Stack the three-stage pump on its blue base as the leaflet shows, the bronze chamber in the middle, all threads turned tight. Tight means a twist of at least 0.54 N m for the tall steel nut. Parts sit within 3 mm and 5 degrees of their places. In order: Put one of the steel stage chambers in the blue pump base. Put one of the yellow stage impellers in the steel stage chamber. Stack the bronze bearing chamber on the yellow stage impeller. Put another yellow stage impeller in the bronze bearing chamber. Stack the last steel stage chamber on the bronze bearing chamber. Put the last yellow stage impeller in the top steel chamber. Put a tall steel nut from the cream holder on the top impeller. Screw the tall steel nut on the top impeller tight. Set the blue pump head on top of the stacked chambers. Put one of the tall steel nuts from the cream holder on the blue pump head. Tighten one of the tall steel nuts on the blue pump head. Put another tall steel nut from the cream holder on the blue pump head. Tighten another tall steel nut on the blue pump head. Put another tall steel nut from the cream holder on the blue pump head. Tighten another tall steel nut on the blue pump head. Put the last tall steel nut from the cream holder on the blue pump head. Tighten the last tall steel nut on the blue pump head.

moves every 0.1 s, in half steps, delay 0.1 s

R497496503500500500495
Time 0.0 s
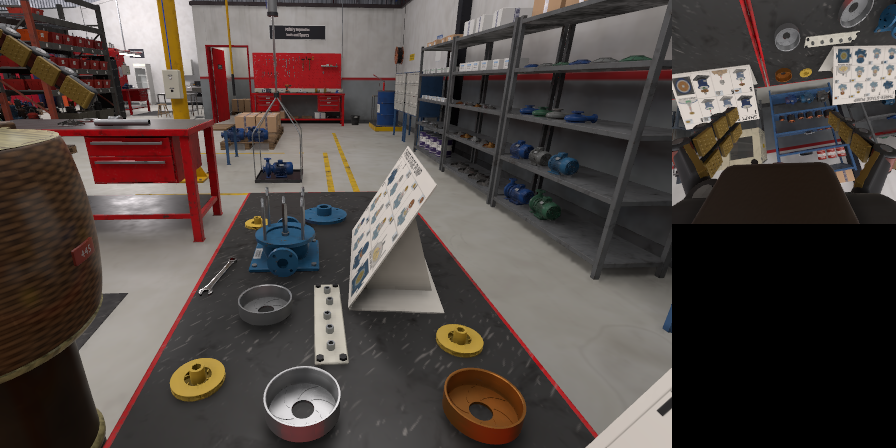C521 R445509329576563515490488599132e368374362

R498494510497494503500
R499490521494486508500
R499484537490476513500
R499480552484464518500
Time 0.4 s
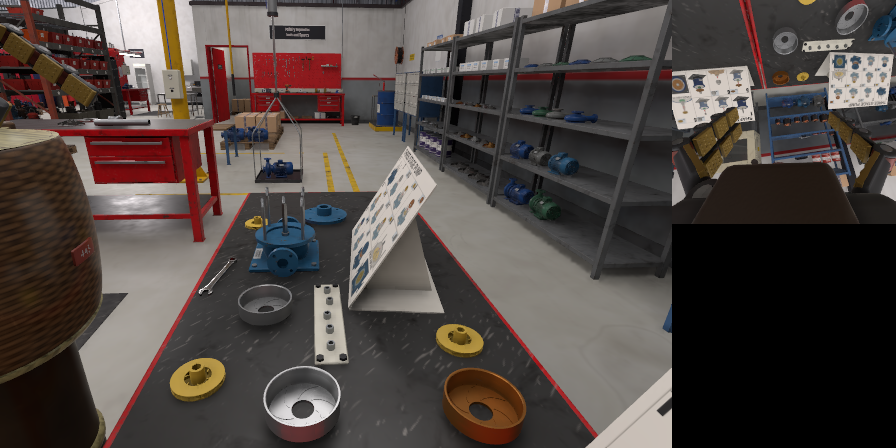C521 R445509332573566518484490598132e368373364

R499476555478456523500
R500474547473454524500
R501474533471454521500
R505476522467454519500
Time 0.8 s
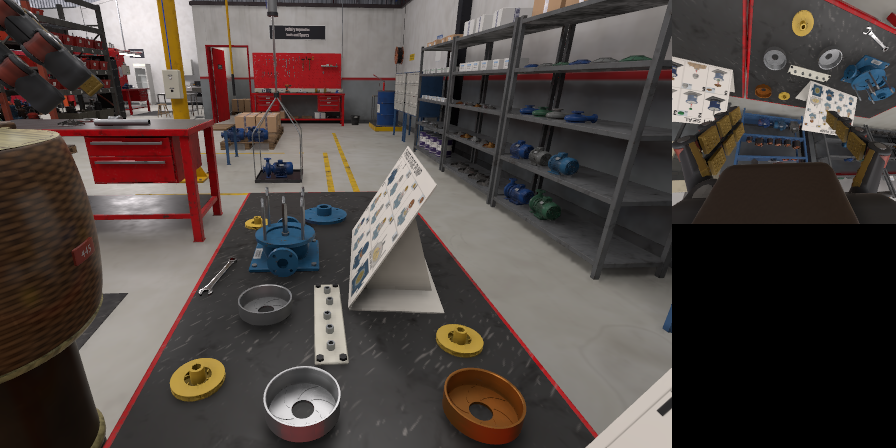C521 R445504343552582525452504587127e364368376

R510476512464454516500
R519474508460456512500
R528472503459458507500
R538470502458458503500
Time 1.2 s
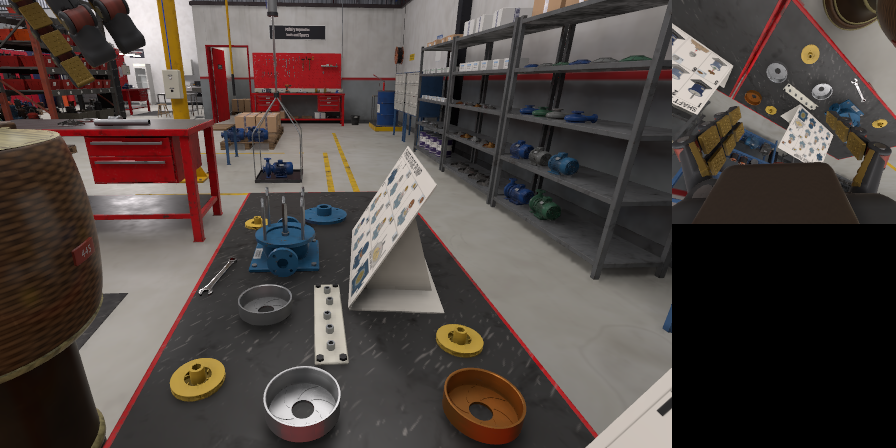C521 R449500344538591516428518567127e362366380

R549472503459458500500
R559472506458458496500
R570470510458458490500
R576470517460460486500
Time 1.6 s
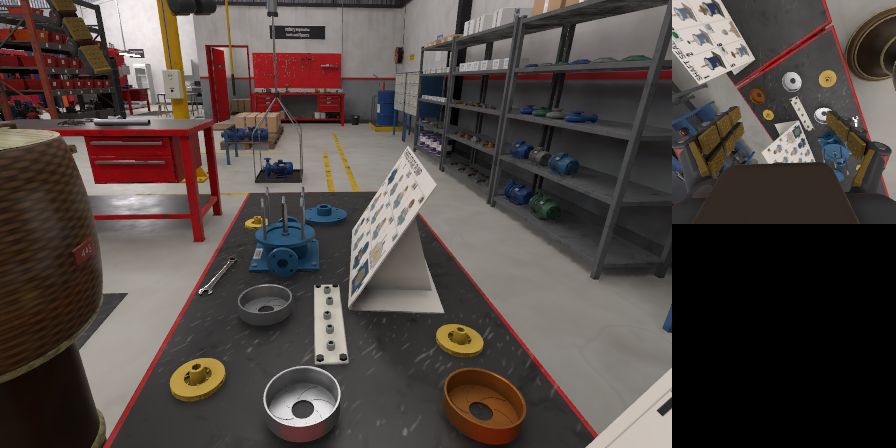C521 R462494345537593497411537529127e362365383

R577472525463462484500
R574474530468464483500
R561478530475470485500
R542484525483478488500
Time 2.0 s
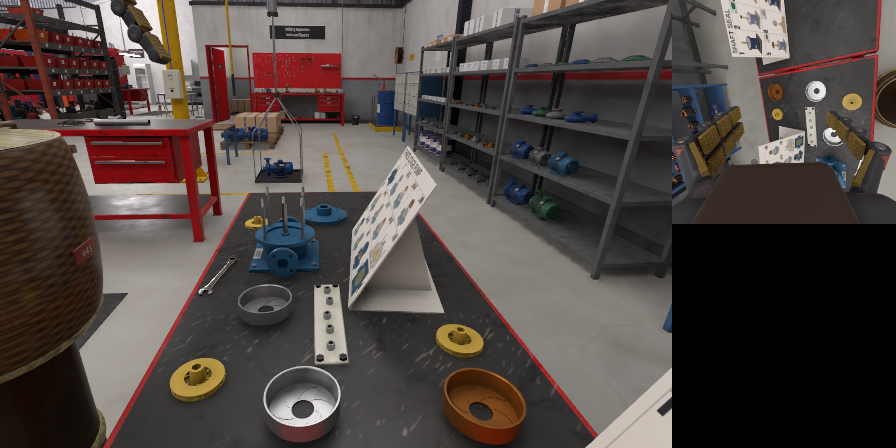C521 R477489350548587487412548498127e364365384

R521492516491488492500
R505496506
hold
hold
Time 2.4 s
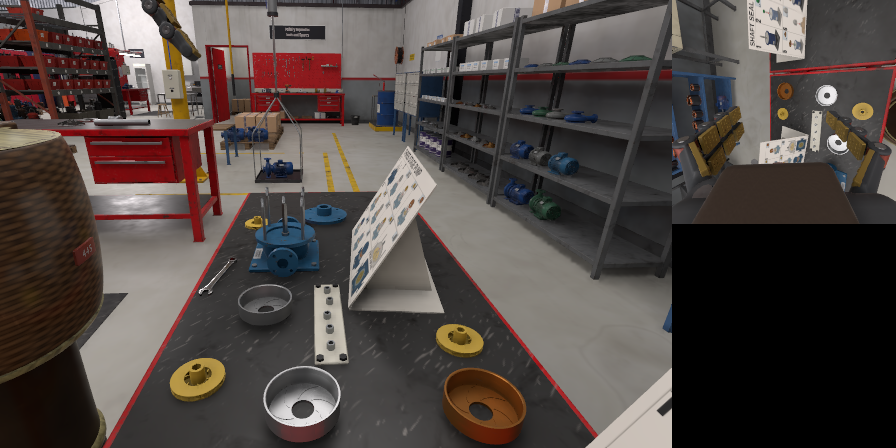C521 R481488353553584485415551488127e365365384

hold
hold
hold
R495496497
hold
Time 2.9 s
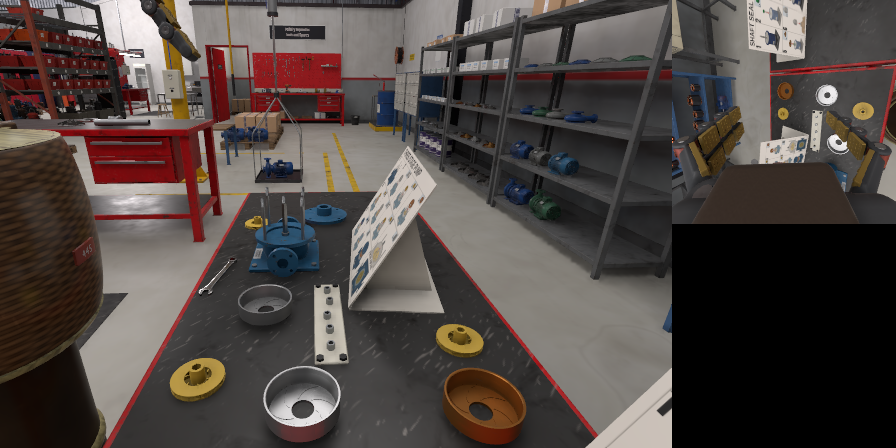C521 R481488353553584486415552488127e365365384

hold
hold
hold
hold
R497500500
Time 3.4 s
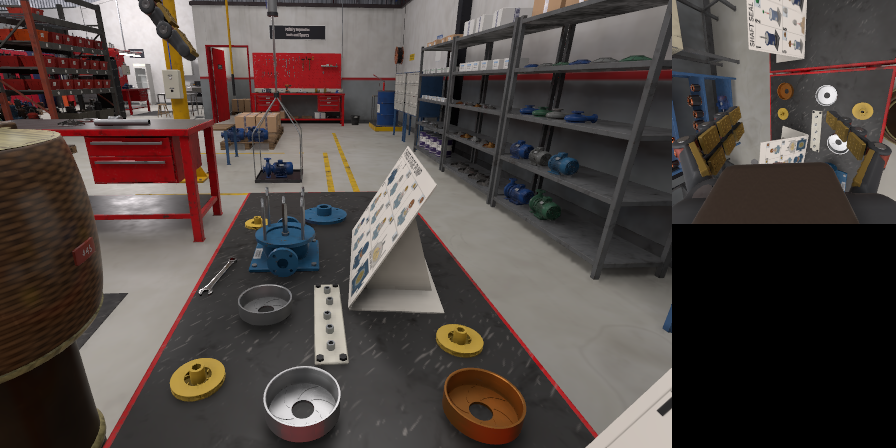C521 R481488353553584486415552488127e365365384

R497508500e504510499
R497516500e504520499
R497524500e504528499
R497528500e503534500
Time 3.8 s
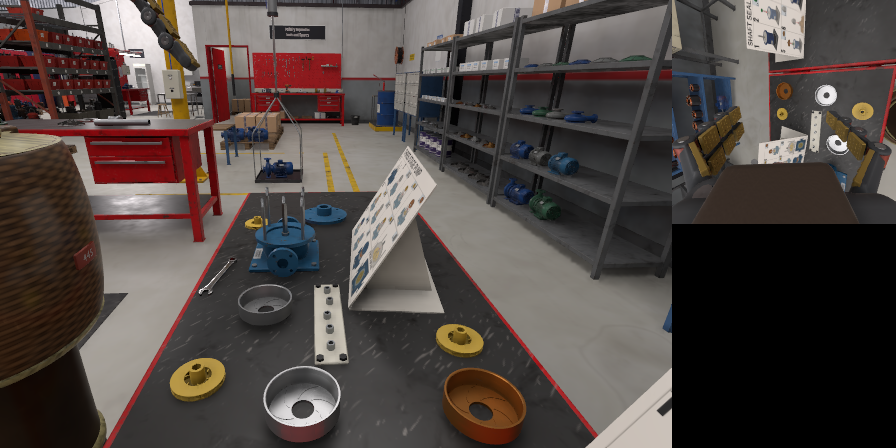C521 R481491353553584486415551488127e365367384

R497536500e504540499
R496542498e506542498
R497548500e512542495
R497546500e510540497
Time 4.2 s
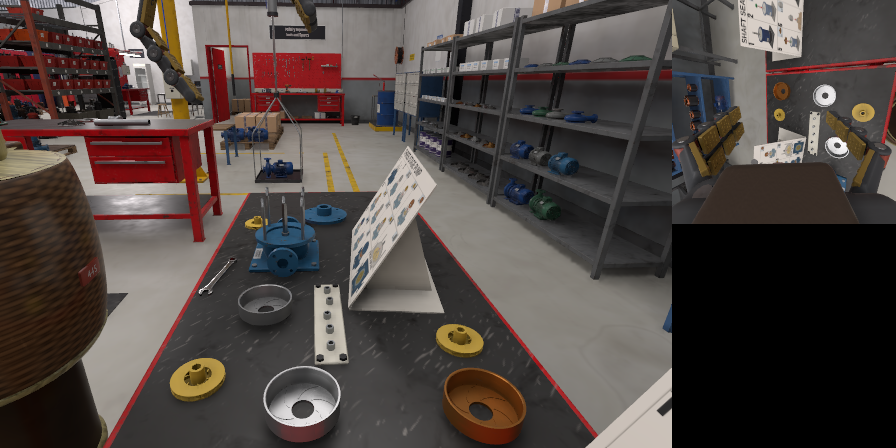C521 R481500353553584486415552488127e365375384

R499540498e509540498
R499536498e504540499
R496536498e504540499
R496534498e504540499
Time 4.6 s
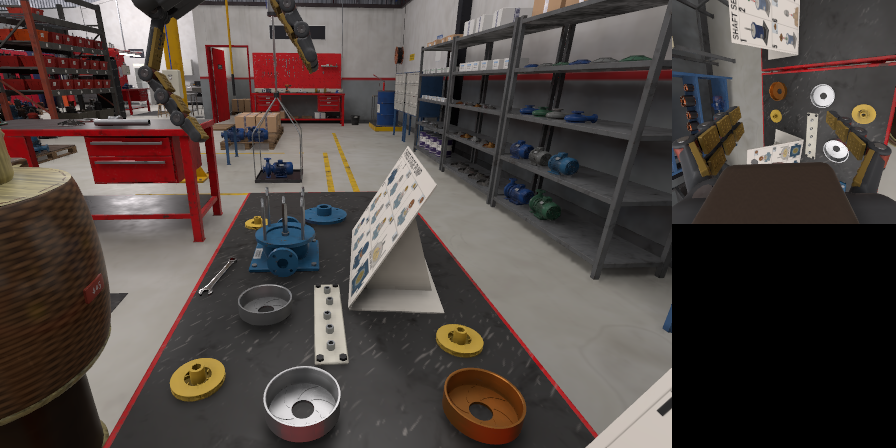C521 R481509353553584486415551488127e366384384

R497532500e503538500
R497534500e504538499
R497534500e504538499
R499536498e504538499
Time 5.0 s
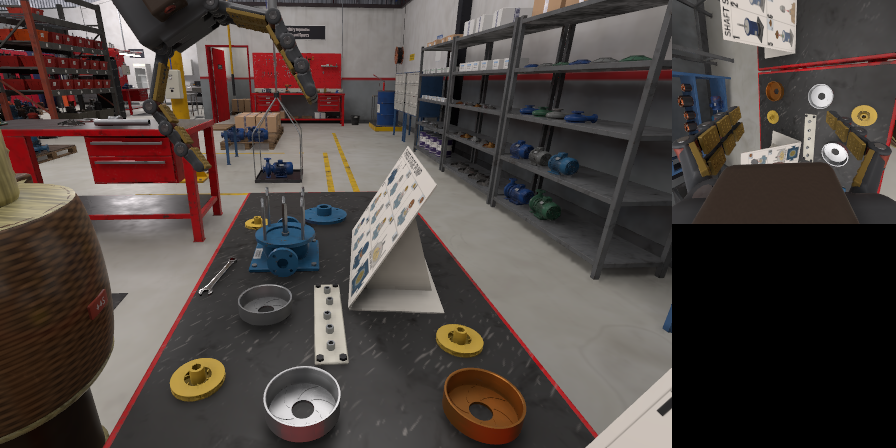C521 R481517353553584486415552488127e366392384

R499536498e504540499
R497536500e504540499
R497536500e504538499
R497532500e504538499
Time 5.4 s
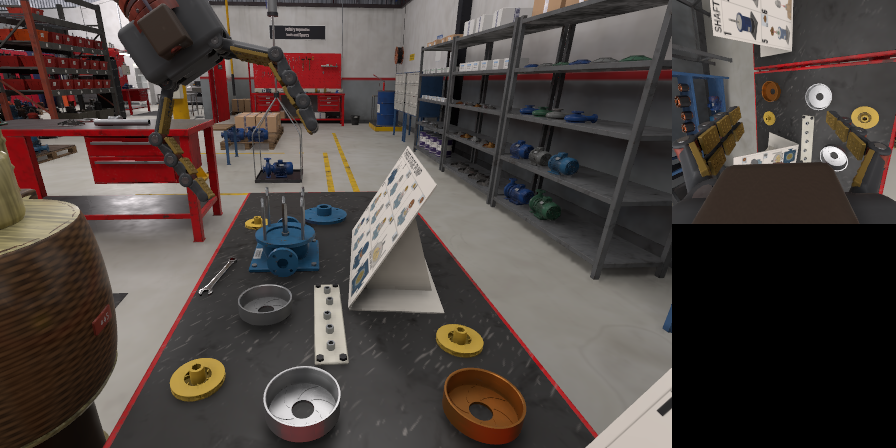C521 R481525353553584486415552488127e366400384

R497534500e504538499
R497536500e504538499
R497534500e504538499
R499534498e504538499
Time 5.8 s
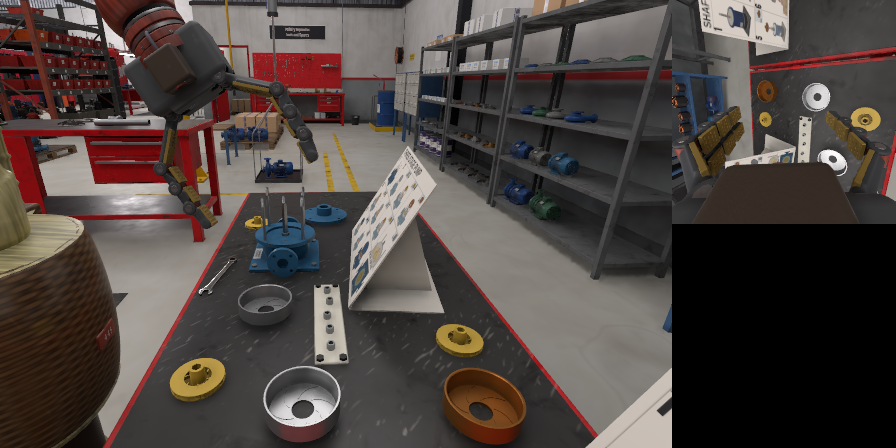C521 R481533353553584486415551488127e366408384

R499534498e504538499
R497534500e504538499
R497534500e504538499
R497536500e504538499
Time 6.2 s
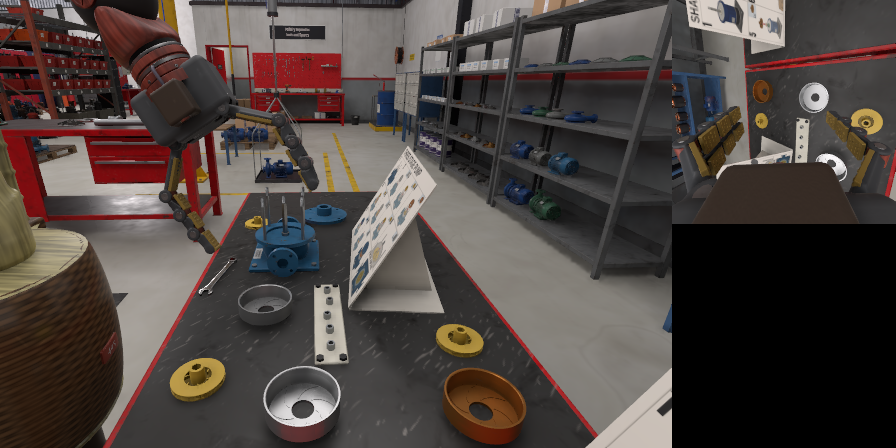C521 R481541353553584486415552488127e366416384

R497536500e504540499
R497534500e504540499
R497534500e504538499
R497534500e504538499
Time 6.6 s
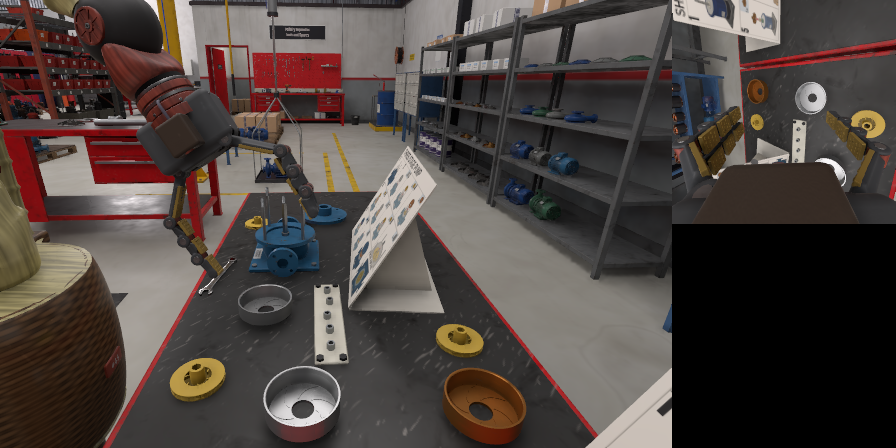C521 R481549353553584486415552488127e366424384

R499534498e504538499
R499536498e504538499
R497534500e504538499
R497534500e504538499
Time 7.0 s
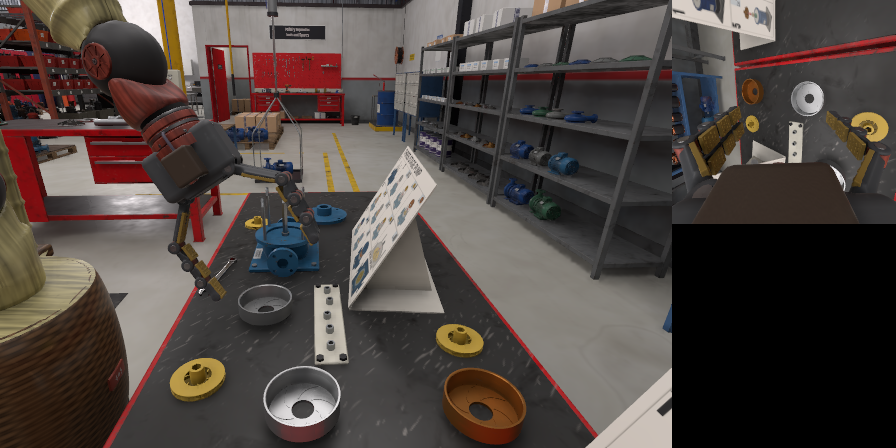C521 R481557353553584486415552488127e366432384

R497532500e504538499
R497534500e504538499
R499534498e504538499
R499536498e504538499
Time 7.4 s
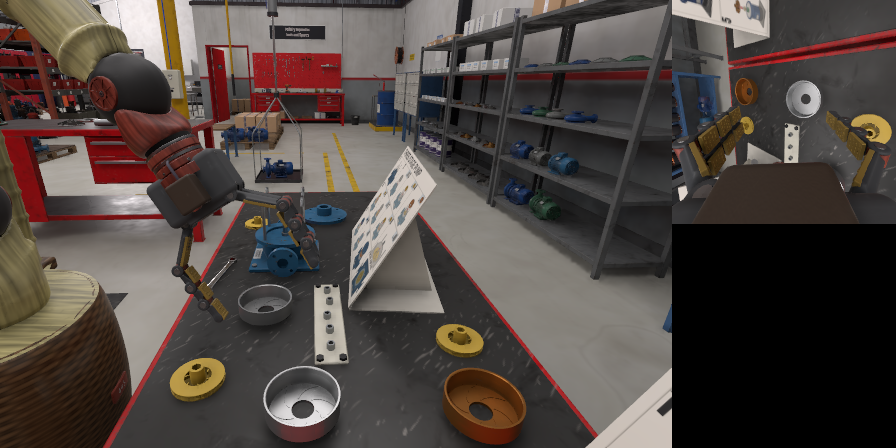C521 R481566353553584486415552488127e366442384

R497534500e504538499
R497534500e503536500
R497532500e502536499
R497528500e500536500
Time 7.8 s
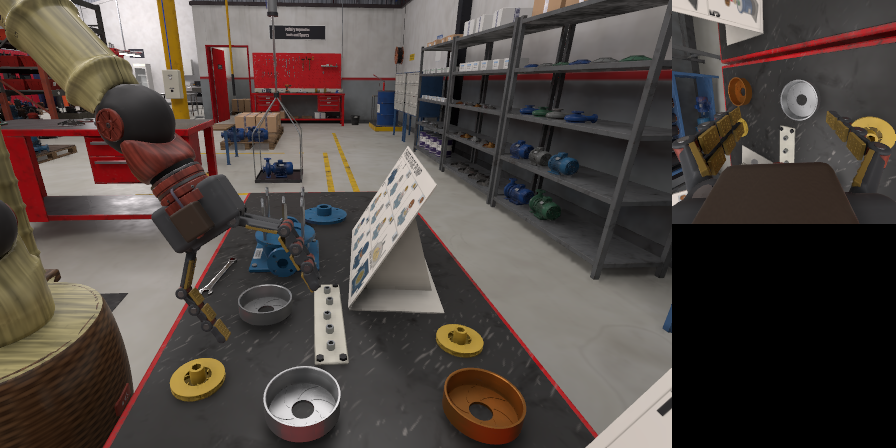C521 R481573353553584486415552488127e366448384

R499520498e496534501
R499512498e498524501
Re500514500
R499498498
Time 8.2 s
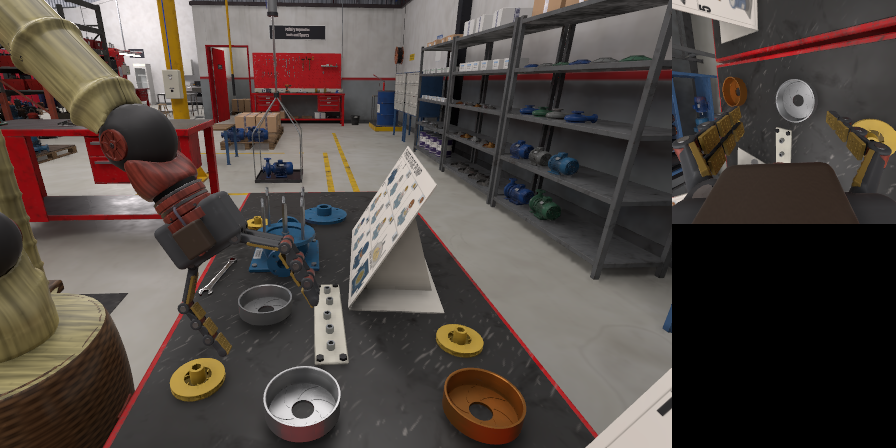C521 R481577353553584486415552488127e365454384

hold
hold
hold
R504506499502500506500
R512516495504500515500
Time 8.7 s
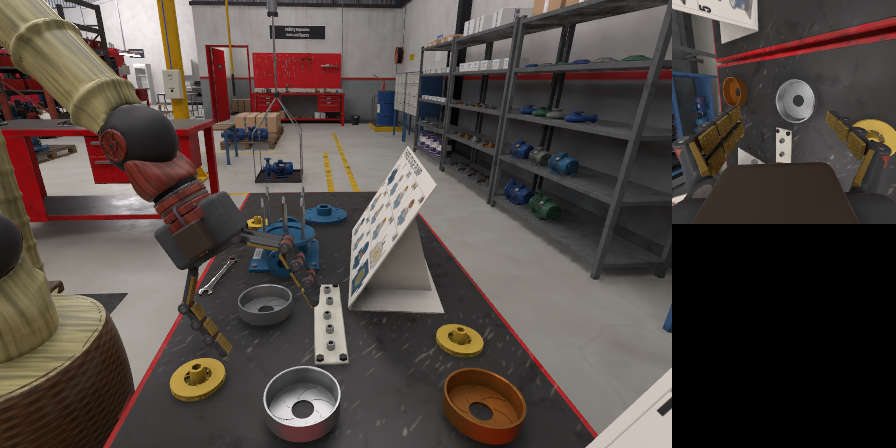C521 R481577353553584486415551488127e365455384

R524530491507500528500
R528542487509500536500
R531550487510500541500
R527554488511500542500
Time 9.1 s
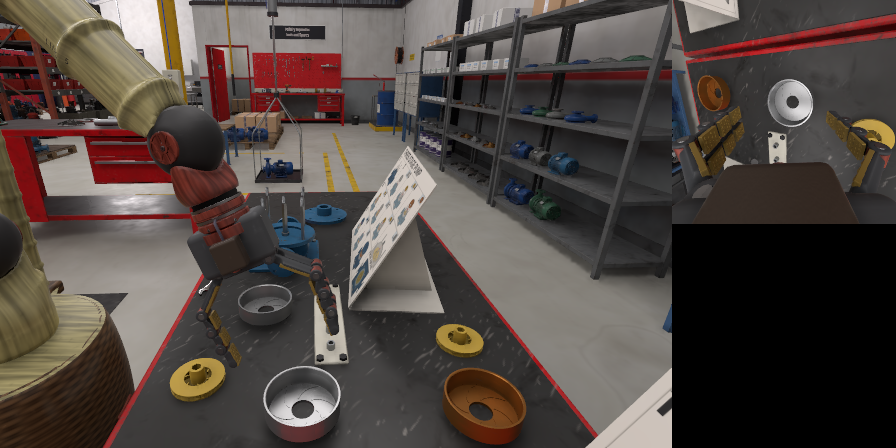C521 R486585351533594491406532490127e379457380

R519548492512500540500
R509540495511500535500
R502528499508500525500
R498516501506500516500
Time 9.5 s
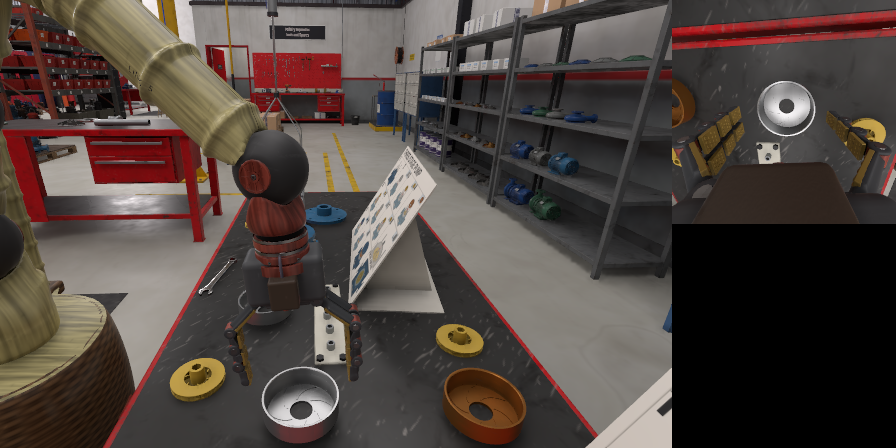C521 R490595350505600498400505492127e401465374

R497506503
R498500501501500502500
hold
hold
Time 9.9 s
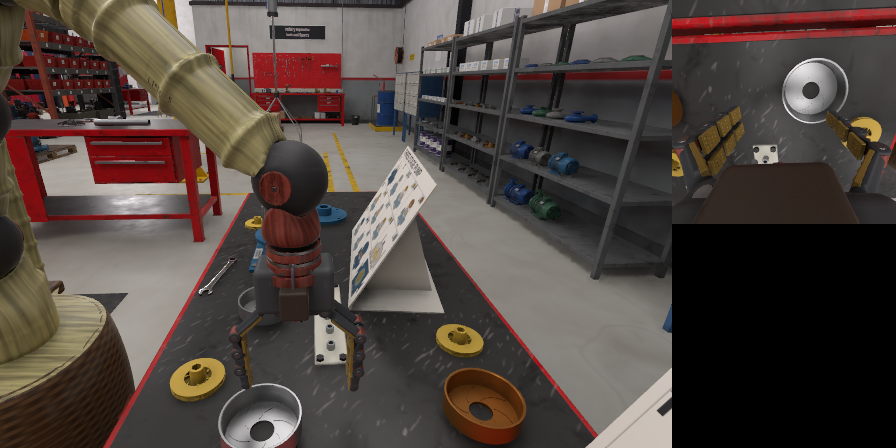C521 R490597350500600500400500492127e406468373

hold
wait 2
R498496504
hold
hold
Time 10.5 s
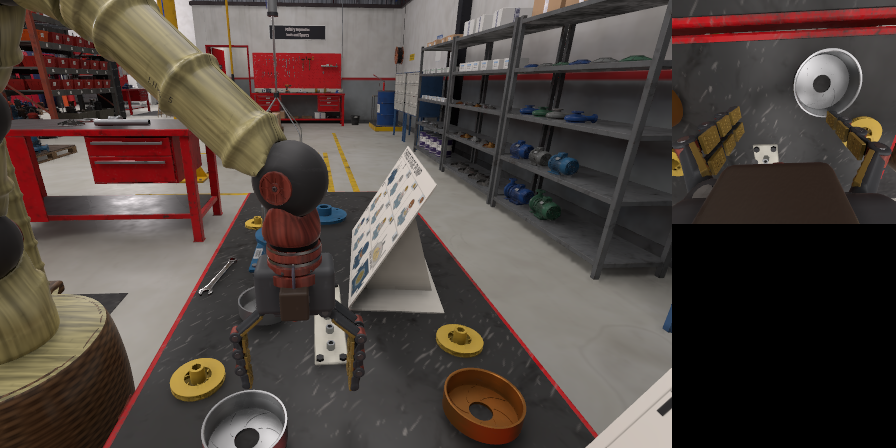C521 R490597350500600500400500492127e406468373

hold
R488494492
R473492483
R456488472
R444486463
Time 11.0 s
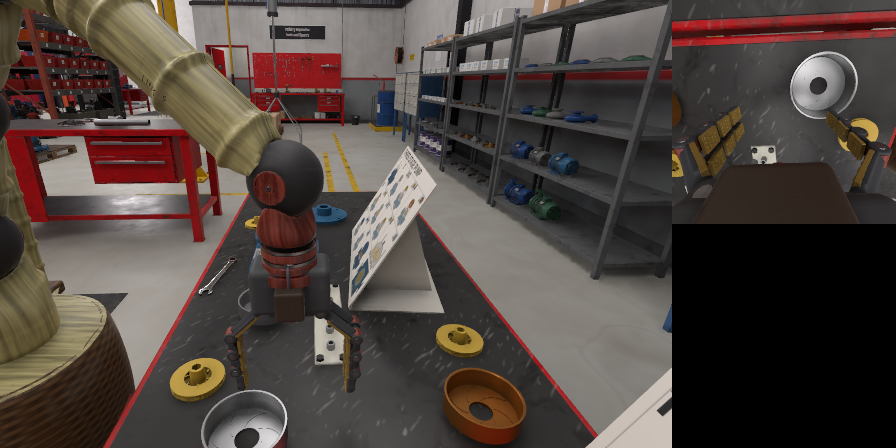C521 R488596348500600500400500492127e405467372

R441490460
R445494465
R461504475
R477510485
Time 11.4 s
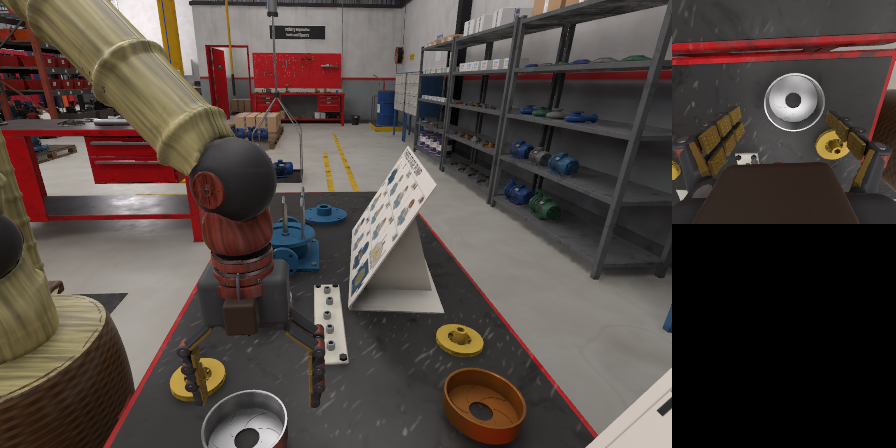C521 R477595340501600501400501492127e397464370

R491508495
hold
hold
hold
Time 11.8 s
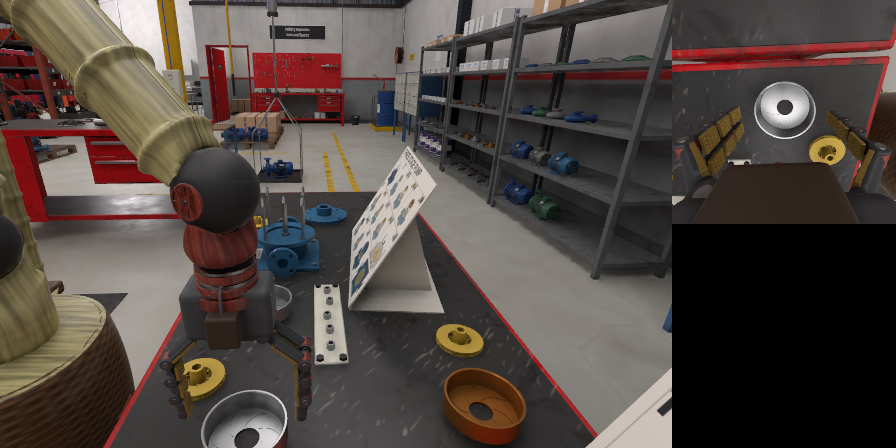C521 R474597338500600500400500492127e396464370

hold
R497508503
R495520504
R495526504
R497522503500500500473
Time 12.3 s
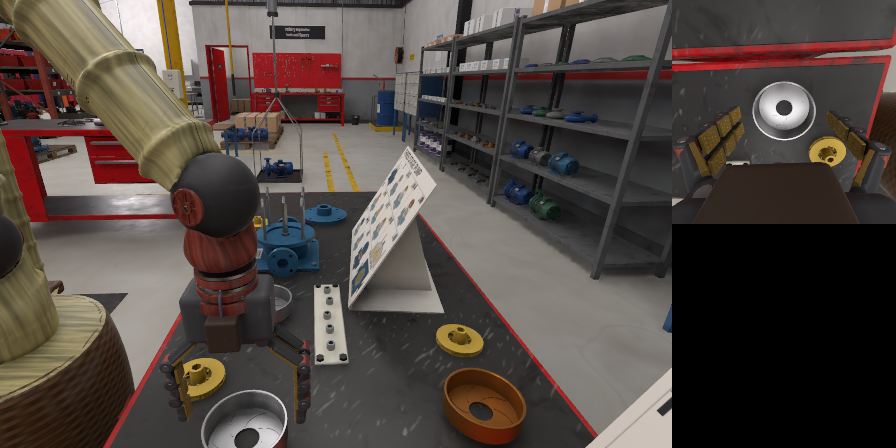C521 R474599338500600500400500492127e397464369

R497520503
R498518501
R498510501
hold
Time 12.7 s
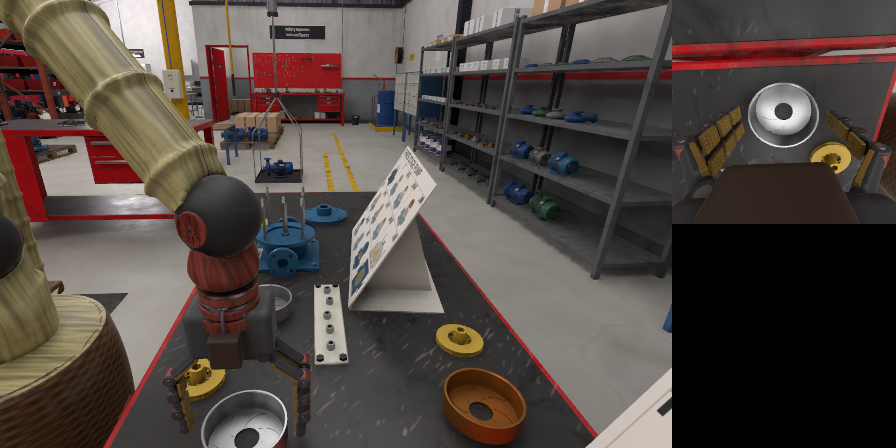C521 R474604339500600500400500492126e400466368

hold
hold
hold
hold
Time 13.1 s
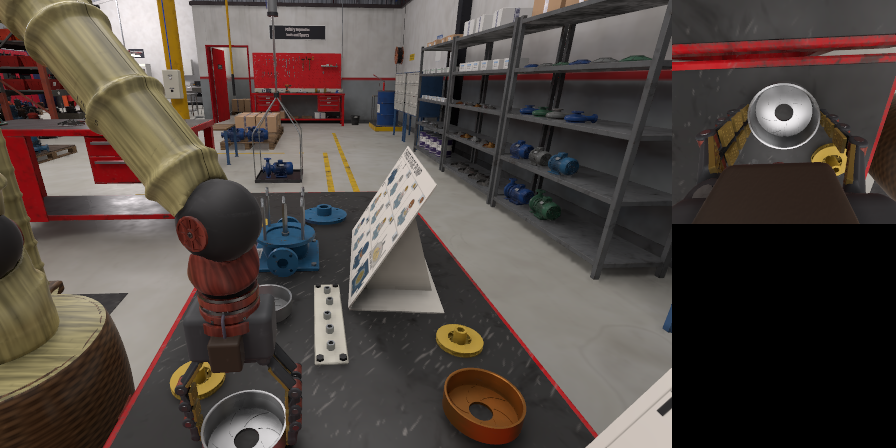C521 R474604339500600500400500492104e400466368

R498476501
R498452504499500498494
R499418514499500498500
R494400534
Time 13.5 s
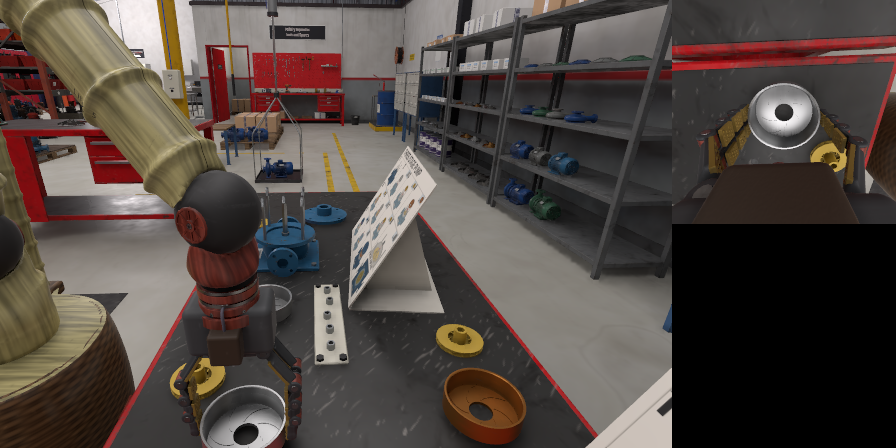C521 R474600339500600500400500492104e398465369

R497404559
R496420583
R496442602
R496452609
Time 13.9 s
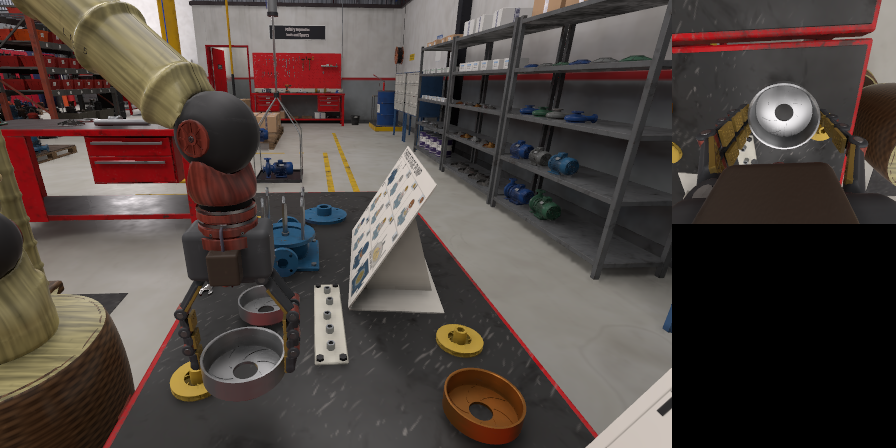C521 R473581352500600499400500492104e385458379

R496458612
R496458612
R493458612
R493458612
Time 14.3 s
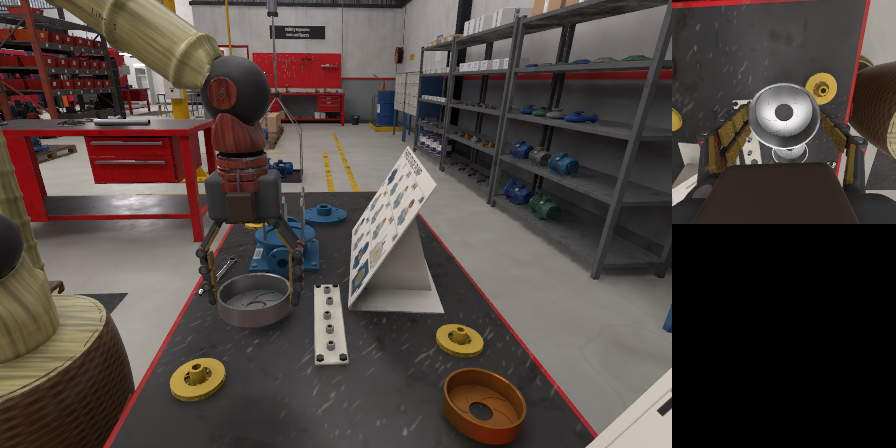C521 R472574372500600499400500492104e379456384

R493458612
R496458612
R495458610
R495460610
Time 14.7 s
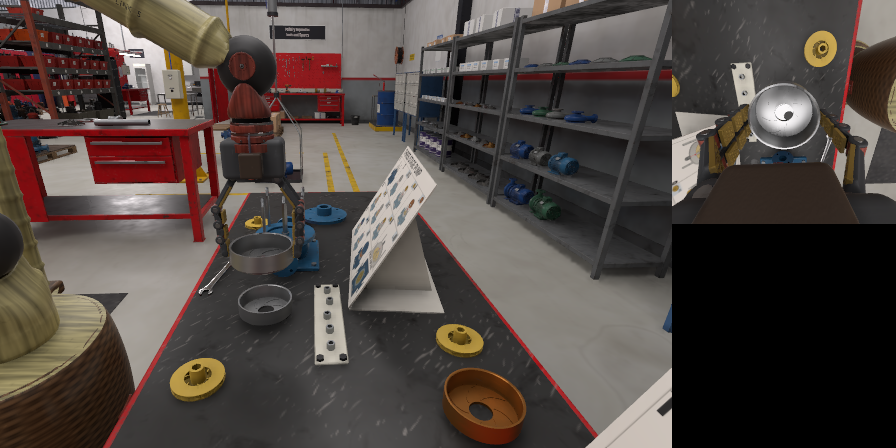C521 R471567396500600499400500492104e375455389

R495460610
R496464612
R496466612
R496470612
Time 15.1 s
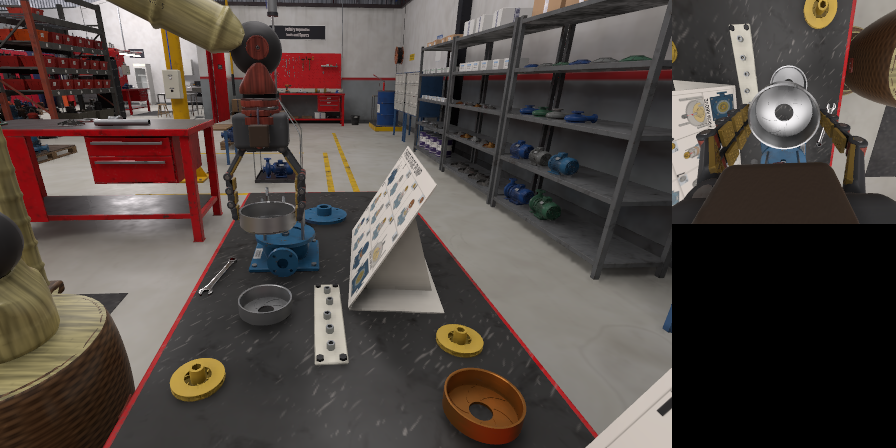C521 R470560419500600498400500492104e374455393

R495472613504500499500
R495478613
R496486615
R496492615
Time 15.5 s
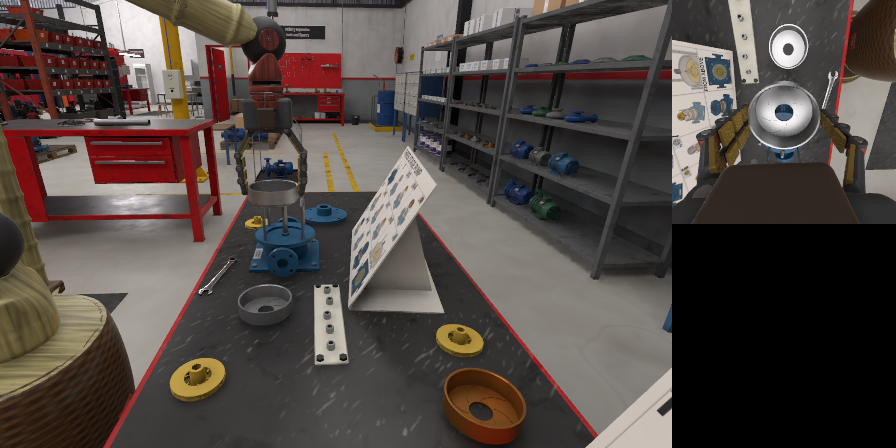C521 R468555443501600499400500492104e377456398

R495496610
R494498600
R495500576
R497502549
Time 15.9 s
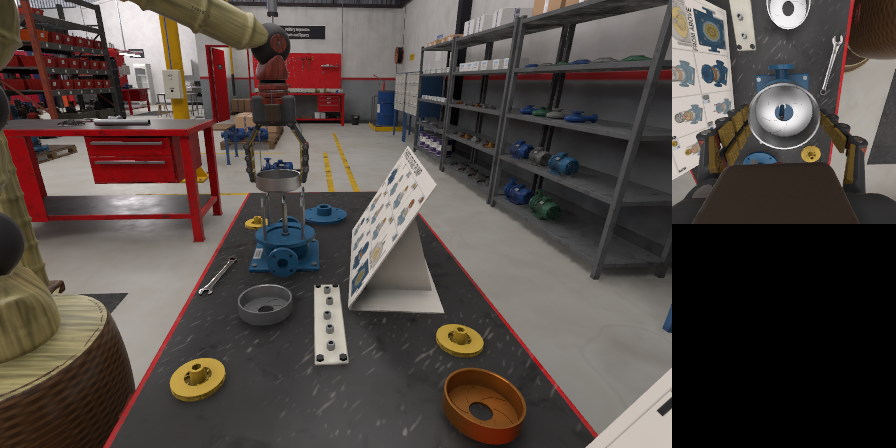C521 R467555466500600499400500492104e384459408

R498500523
hold
hold
hold
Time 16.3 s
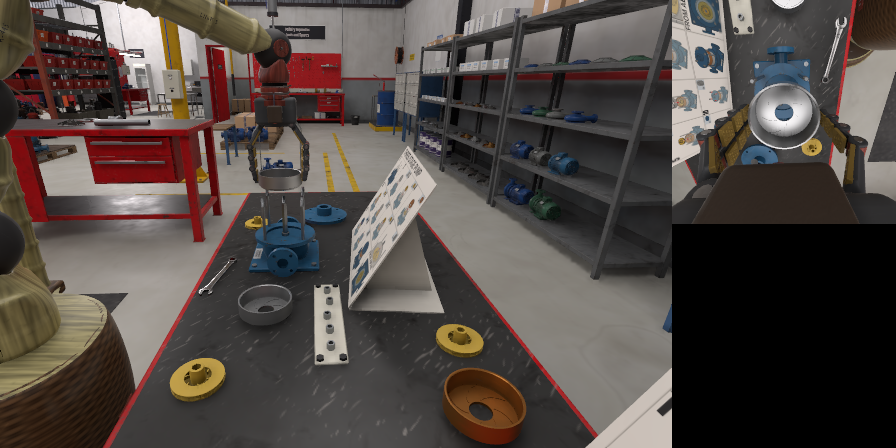C521 R467556473500600500400500492104e386460411

hold
hold
hold
R499492496
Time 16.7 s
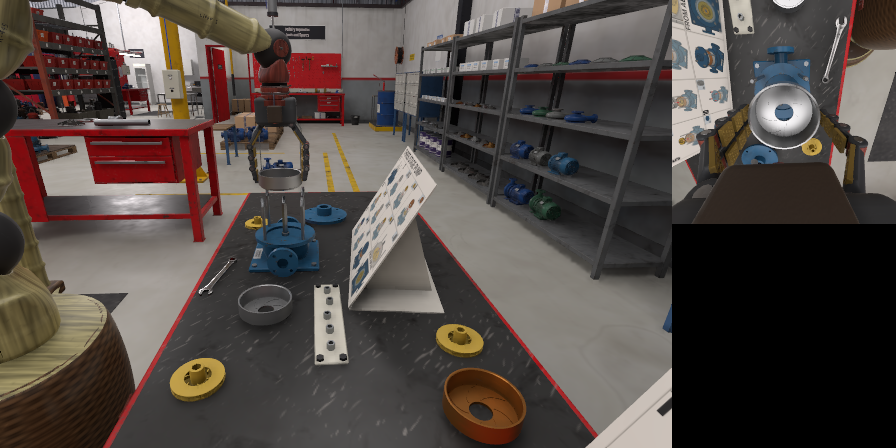C521 R467556473500600500400500492104e386460411

hold
hold
hold
R503512495
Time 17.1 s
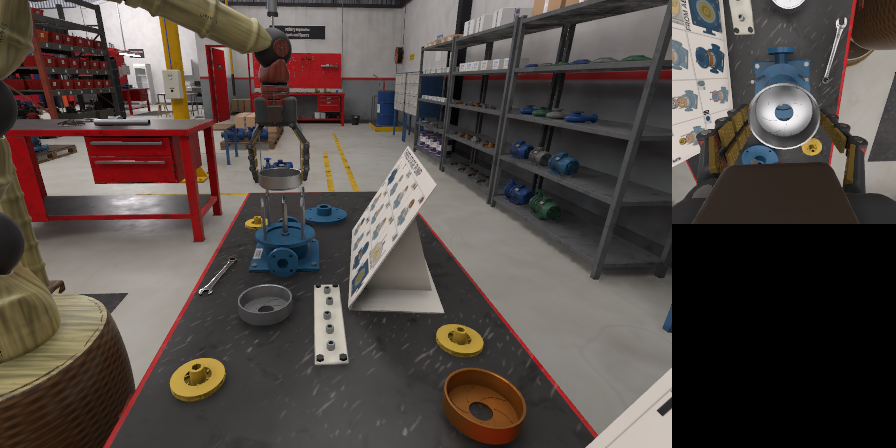C521 R467556472500600500400500492104e386460411

R508532491
R507552489
R502560493
R497564497
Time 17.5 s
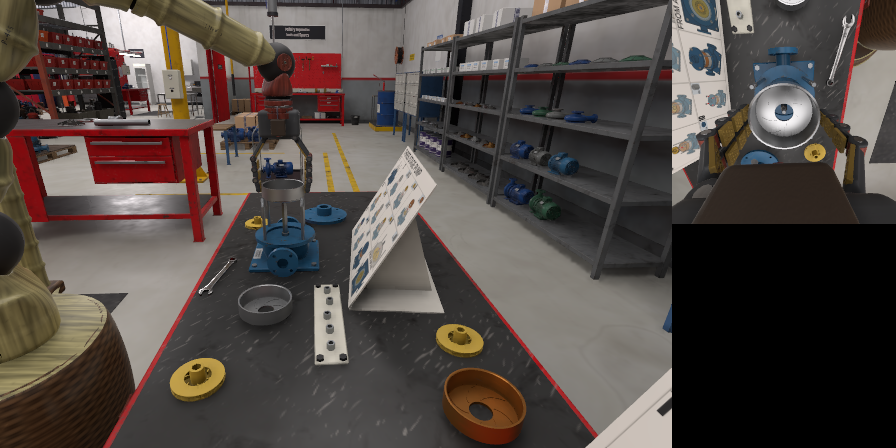C521 R469567471500600500400500492104e389462412

R497564500
R499562498
R499558498
R497542497
